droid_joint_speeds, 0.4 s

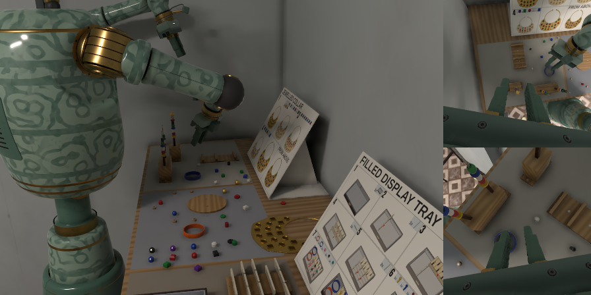R joints 67 27 -84 81 -108 72 -74, 465 -43 120, -9 49 -87, 98 18 -1, 23. L joints 99 33 -79 81 -113 99 -41, 557 124 408, 19 -34 -92, -86 -50 0, 26. Torso joints 454. Base. Camera -505 -1140 591, 67 67 -32, 70 -71 -4

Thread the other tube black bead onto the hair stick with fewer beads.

[-0.19, -0.03, 0.14, -0.17, -0.52, -0.44, 1.36, 0.79, 0.00, 0.00, 0.00, 0.00, 0.00, 0.00, 0.00, 0.76, 0.000, 0.000, 0.000, 0.000]
